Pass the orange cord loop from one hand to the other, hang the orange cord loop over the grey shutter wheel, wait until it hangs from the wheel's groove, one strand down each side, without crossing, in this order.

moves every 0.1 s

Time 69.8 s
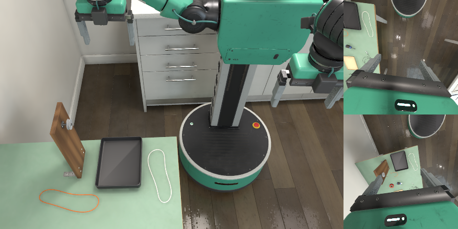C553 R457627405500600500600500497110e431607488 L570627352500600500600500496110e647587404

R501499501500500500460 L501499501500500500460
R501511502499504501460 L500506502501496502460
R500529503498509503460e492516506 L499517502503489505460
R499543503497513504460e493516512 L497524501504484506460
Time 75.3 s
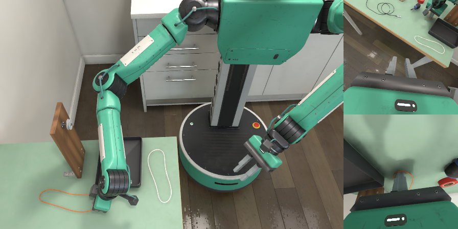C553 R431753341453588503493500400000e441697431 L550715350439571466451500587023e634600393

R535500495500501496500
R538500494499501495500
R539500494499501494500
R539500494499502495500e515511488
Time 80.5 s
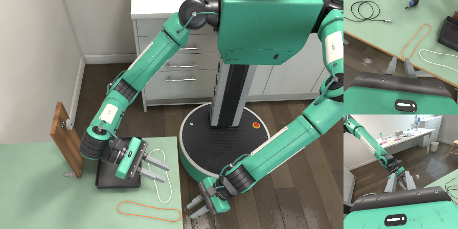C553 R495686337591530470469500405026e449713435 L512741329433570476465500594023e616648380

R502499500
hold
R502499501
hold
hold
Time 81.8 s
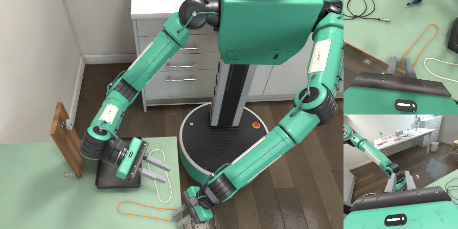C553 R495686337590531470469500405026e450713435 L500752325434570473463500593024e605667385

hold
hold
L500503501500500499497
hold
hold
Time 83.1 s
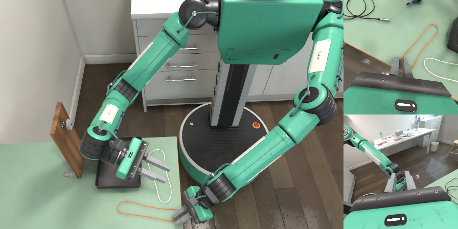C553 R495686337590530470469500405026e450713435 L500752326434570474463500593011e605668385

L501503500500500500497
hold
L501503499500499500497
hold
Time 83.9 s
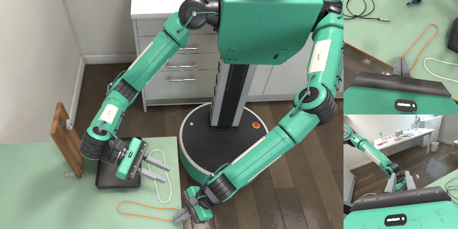C553 R495686336590530470469500405026e450713435 L500752326434571474463500593001e605668385

L500484501499504500500e507501498
L501474503500506500500
L501466504500508500500
L501461503500510500500
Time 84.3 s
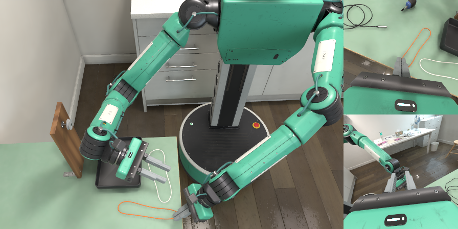C553 R495686337590531470469500405026e450713435 L500743326433571479471500596001e609664383

L500455503500512500500
L501452504500513500500
L501451504500513500500
L501453504501512500500
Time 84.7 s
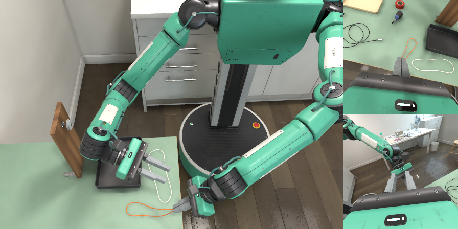C553 R495686336590530470469500405026e450713435 L499724327430571491488501599001e613658381

L500457503501511501500
L500461504500511501500
L501463503500510500500
L502465504500509500500
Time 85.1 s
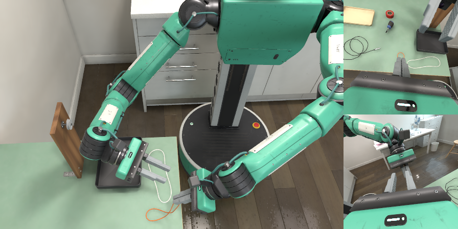C553 R495686336590530470469500405026e450713435 L499708328430571503504500600001e613653381

L503467505500509500500
L504468505500509500500
L506469506500508500500
L508470507500508500500
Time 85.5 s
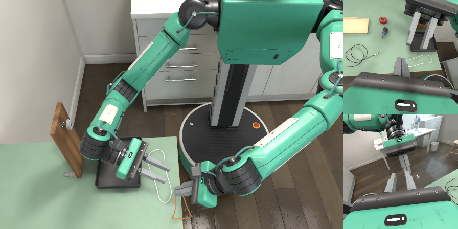C553 R495686336591530470469500405026e450713435 L500695329431571511516500599001e612648381

L510472508500508500500
L511475508500508500500
L510480508500506500500e500491501
L509483508500505500500e500490501
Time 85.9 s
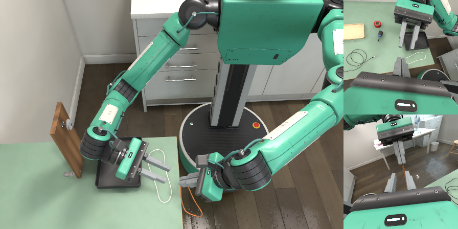C553 R495686336590530470469500405026e450713435 L504685332432571518527500596001e614643381

L507488507500504500500e499495501
L506491504
L504496503501501500500
hold
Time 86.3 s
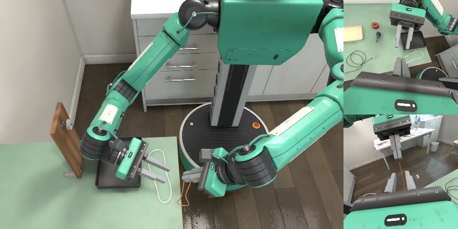C553 R495686336590530470469500405026e450713435 L506681333433571521530500595001e616641381

hold
hold
hold
hold
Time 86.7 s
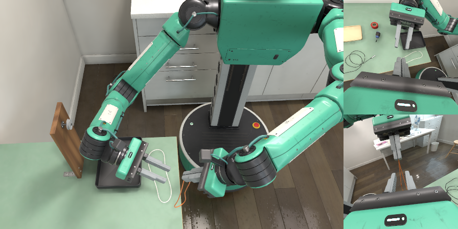C553 R495686336590530470469500405026e450713435 L506681333433571522531500595001e615641381

hold
L503499502
hold
hold
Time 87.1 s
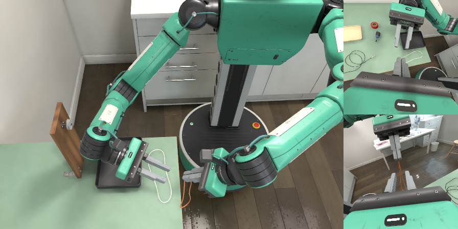C553 R495686336590530470469500405026e450713435 L506681333433571522530500595001e616641381

hold
hold
hold
hold
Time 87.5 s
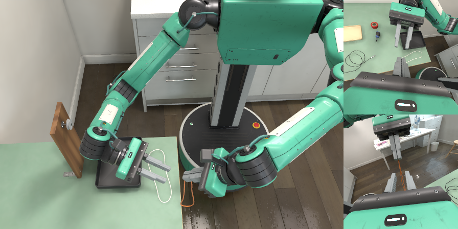C553 R495686336590530470469500405026e450713435 L506681334433571522531500595001e616641381

hold
hold
hold
hold
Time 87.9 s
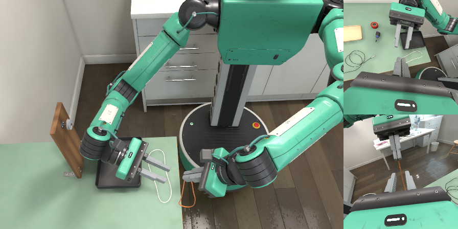C553 R495686336590530470469500405026e450713435 L506681334433571522531500595001e616641381

hold
hold
hold
hold
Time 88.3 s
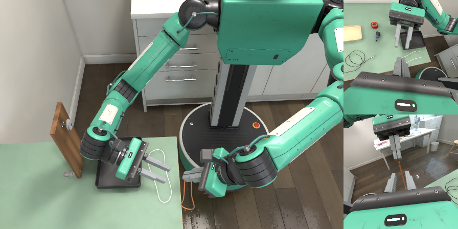C553 R495686336590530470469500405026e450713435 L506681334433571522531500595001e616641381

hold
hold
hold
hold
